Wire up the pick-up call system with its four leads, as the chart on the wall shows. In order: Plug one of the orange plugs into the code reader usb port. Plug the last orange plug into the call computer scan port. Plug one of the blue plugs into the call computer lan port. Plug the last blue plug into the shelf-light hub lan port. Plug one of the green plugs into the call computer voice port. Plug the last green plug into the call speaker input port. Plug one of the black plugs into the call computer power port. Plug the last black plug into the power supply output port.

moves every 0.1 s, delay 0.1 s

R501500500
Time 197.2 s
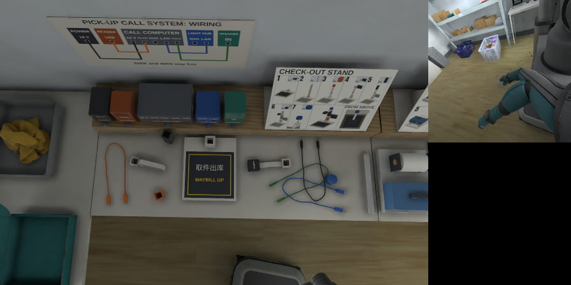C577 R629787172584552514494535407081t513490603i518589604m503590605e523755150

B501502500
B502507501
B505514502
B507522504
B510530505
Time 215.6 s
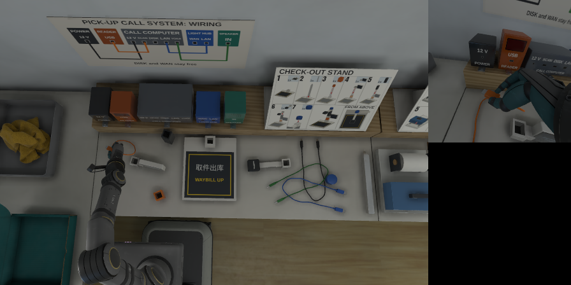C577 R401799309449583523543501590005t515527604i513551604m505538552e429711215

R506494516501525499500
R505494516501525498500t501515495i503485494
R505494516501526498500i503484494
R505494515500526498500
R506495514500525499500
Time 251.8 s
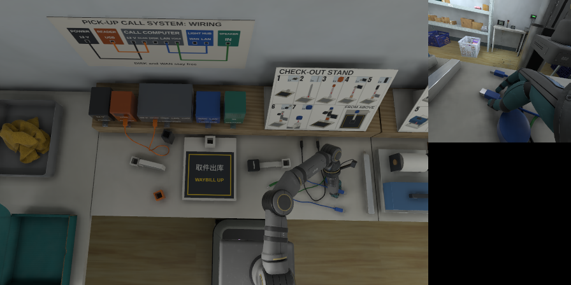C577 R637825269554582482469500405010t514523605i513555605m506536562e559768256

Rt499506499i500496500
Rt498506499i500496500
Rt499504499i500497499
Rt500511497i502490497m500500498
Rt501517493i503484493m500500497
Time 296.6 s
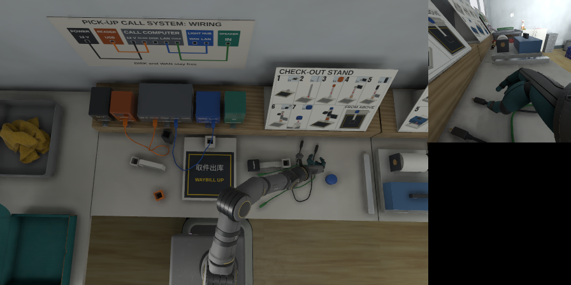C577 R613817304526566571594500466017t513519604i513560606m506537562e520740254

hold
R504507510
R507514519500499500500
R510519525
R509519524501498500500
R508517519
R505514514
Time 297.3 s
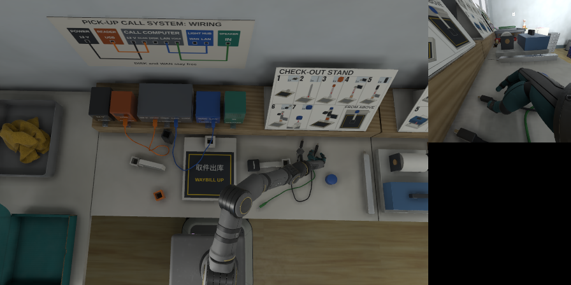C577 R616822311525566571594500467017t513519604i513560606m506537562e522747257

R503509508500500500500
R501505504
hold
Rt499500500i499500499
hold
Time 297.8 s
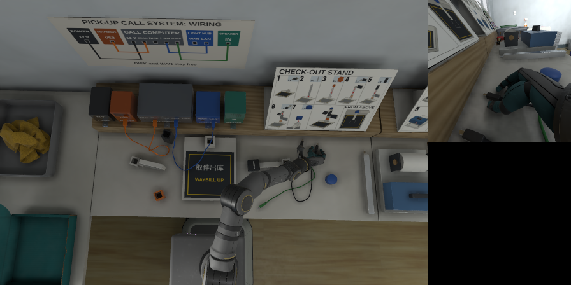C577 R617826314525565572594500467016t513519604i513559606m506537562e523752258

hold
Rt499504500i499496500
hold
Rt499504500i500496500
Rt499504500i500495500
Ri500495500
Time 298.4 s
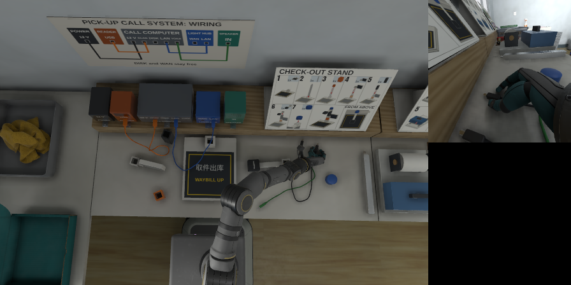C577 R617826314525565572595500467012t513523604i513557605m506537562e523752258

Rt499504500i500495500
Rt499504500i500494500
Rt499504500i500494500
Rt499505500i500493500
Rt500505500i501493500
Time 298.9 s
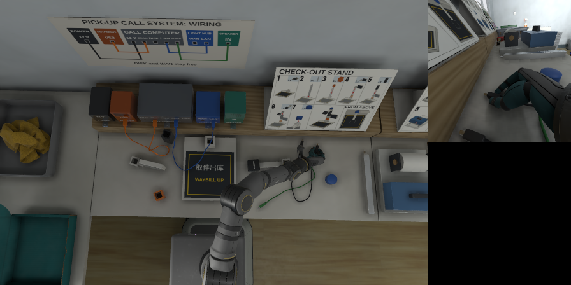C577 R617826314525565572595500467004t513528605i513551606m506537562e523752258

Rt500502499i501496499
Rt500507497i501491496m500500499
Rt500513495i502485493m500500497
Rt501517494i503483492
Rt501517494i503484493m500500497
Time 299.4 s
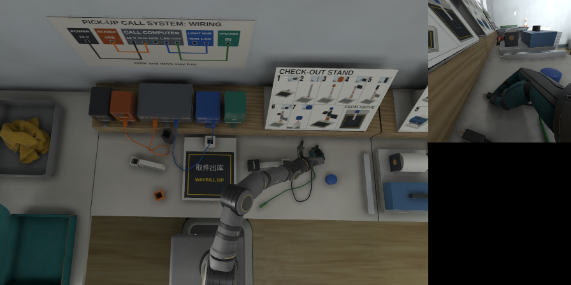C577 R617826314525565572594500467000t513529604i513547606m506537560e523752258

Rt501516494m500500497
hold
Rm500500497
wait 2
R501495499499492500500m500500498
R501488499499484500500e531467479
R499481499500478500500
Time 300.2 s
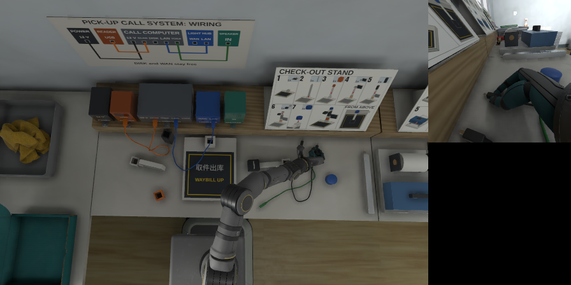C577 R617826314524565572595500469000t514530604i514547606m506537555e524752258

R494477499501475500500
R489478499501474500500
R486480498500474500500
R483484498500473500500
R481486498500473501500
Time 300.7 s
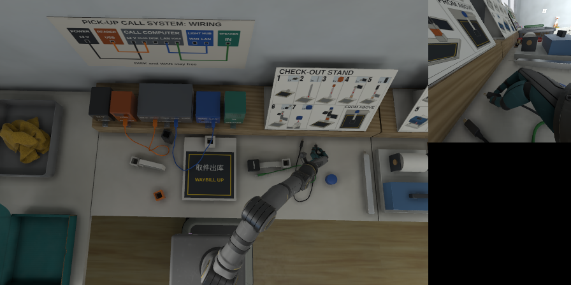C577 R614819314501566575600500499000t513530604i514547606m506537554e540737245

R480489497501473501500
R480490496501474501500
R480491495500474500500
R480492495500474500500e512498484
R480493494500474500500
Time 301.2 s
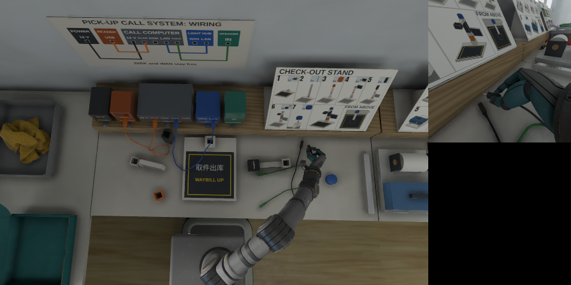C577 R606814312474566571594500534000t513530604i514547606m506537554e550732232

R480495493500474501500
R479496491500474501500
R480497489500474501500
R480498488499474501500
R480499488499474500500
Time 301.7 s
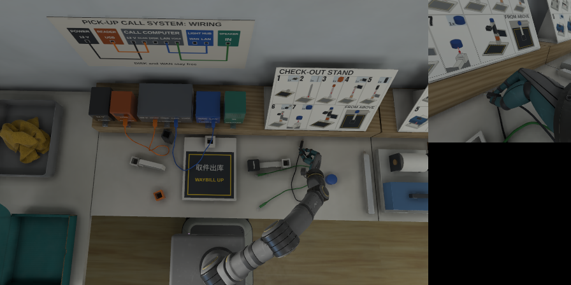C577 R597812309451566558576499565000t513530604i514547606m506537554e553733229

R480500487500474500500
R481501486500475500500
R482501486500475501500t501514495i502486494m500501499
R483501486500475501500t502516494i503484493
R483503485500475501500t501511496i502489496
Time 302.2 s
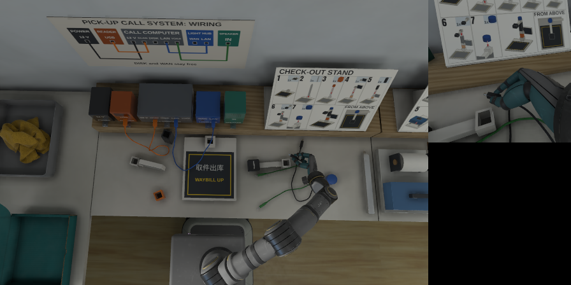C577 R589812303434566537549500587000t513530604i513548606m506537553e556736229

R484503484500475500500t501507498i501493498
R484504482500475500500i499493497
R485504480500475500500t502509497i501491496
R485506476500475500500t502508498i501491497
R486508472500475500500i501492497
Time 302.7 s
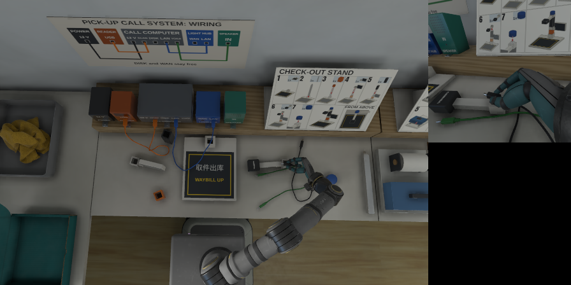C577 R582814295426566512516500599002t513529604i514548605m506538553e558742231

R487510469500475500500t501507498i501492498
R489511467500475500500t500509497i501491497
R491514467500475501500t501511496i502489496
R493517470500478501500t501512496i502487495
R495521477499484501500t501514495i502486494
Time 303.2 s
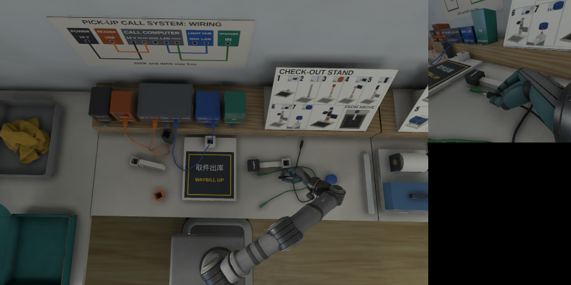C577 R577818282426566486481500598001t514529604i513548606m506538553e560748232

R496522486t501512496i502488495
R498517493t501507498i501493498
hold
hold
Rm500500501
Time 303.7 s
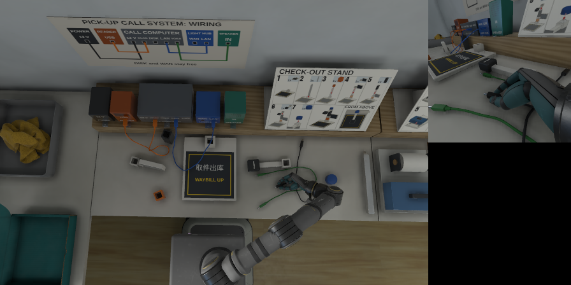C577 R576825275428565475467500594002t514529604i513549606m506538553e562754232

R499500501
hold
Rt500504499i501496499
Rt500501500i500501500m500500499
R500499500t500499500
Rt500498500i499501500
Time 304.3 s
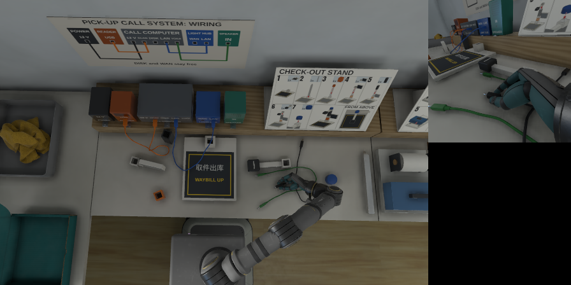C577 R576825275428565475467500595003t514529605i513550606m506538553e562754232

Rt500497500i499502500
Rt500497500i499503500
Rt500496500i500505499m500499504
Rm500500504
Rt499499500m500499506
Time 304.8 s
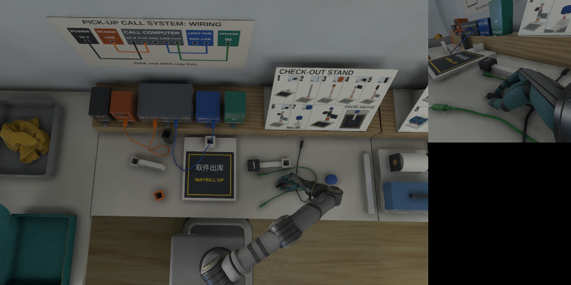C577 R576825275428565475467500595009t513524605i513554606m506537555e562754232

Ri500501500m499500504
Rm499501503
R500499500m500500502
R500494500m500500502
R500486501e500490496
R497479505501501498500m500500501
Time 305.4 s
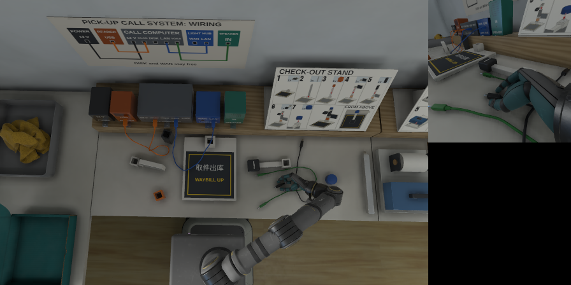C577 R576825275428565475467500595010t513524605i513556605m505537560e562754232

R491476512502504495500m500500501
R485479519503507492500
R480485525503510489500
R479491526503511487500
R480495525502511487500m500499501
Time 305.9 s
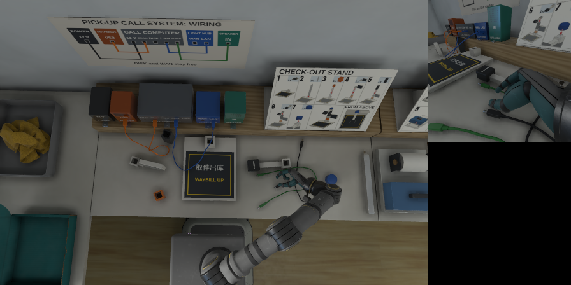C577 R572817281432571481473500596010t513524605i513556605m505537562e557742232

R484497520502509490500
hold
hold
hold
R499500501500500499500
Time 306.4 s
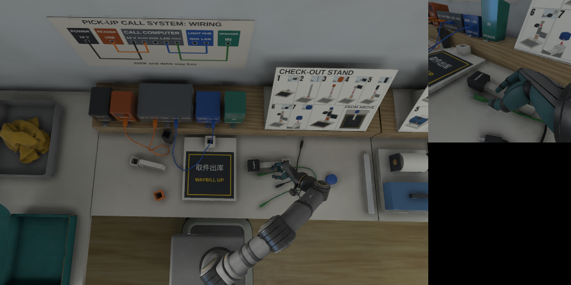C577 R567816288440579490484500599010t513524605i513556605m505536563e551733232

hold
hold
hold
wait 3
R491507499500501500500
R482514497500502500500
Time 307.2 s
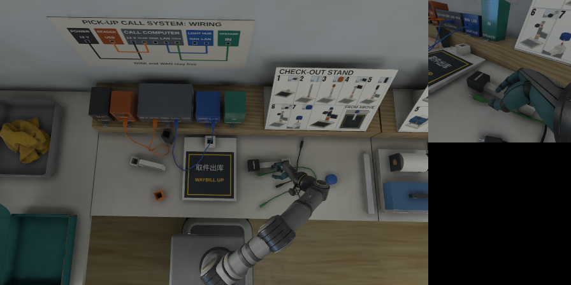C577 R566816288440580490484500599010t513524605i513556605m505536563e550732232

R475519497500503500500
R476520497
R481518498
R486515498
R492510499500501500500
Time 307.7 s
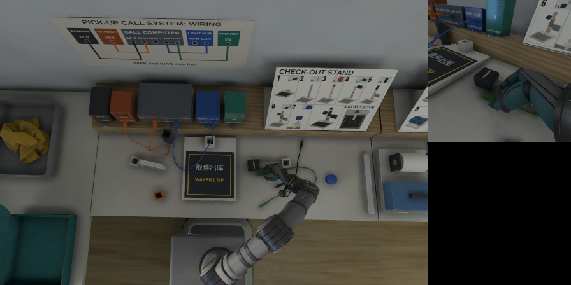C577 R559823287440580492487500599010t513524605i513556605m505536563e549731233

hold
hold
Rm500501500
hold
hold
Rt500505500i500495500
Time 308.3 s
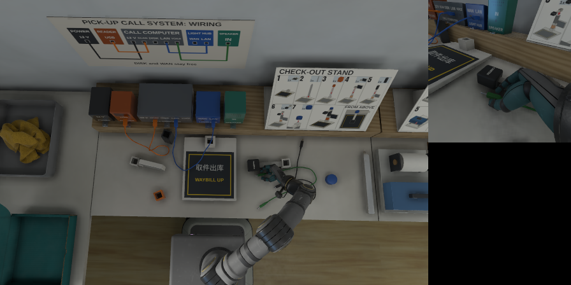C577 R557825287440580493488499599010t513524605i513555605m505537562e549731233

hold
Rt500505500i500495500
Rt500505500i501495500
Rt500505500i501495500
Rt500501499i500498499
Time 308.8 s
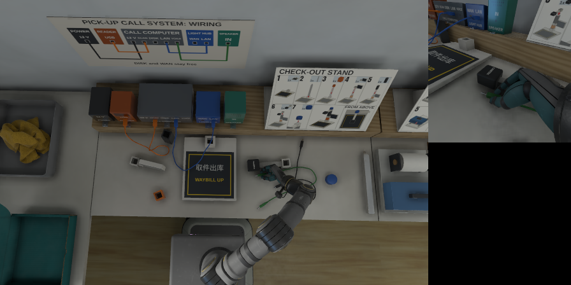C577 R557825287440580493488499599001t513530605i513550606m505537562e549731233

Rt501507497i501493497m500500499
Rt501513495i502487495m500500497
Rt502516494i503485494
Rm500500497
Rm500500497
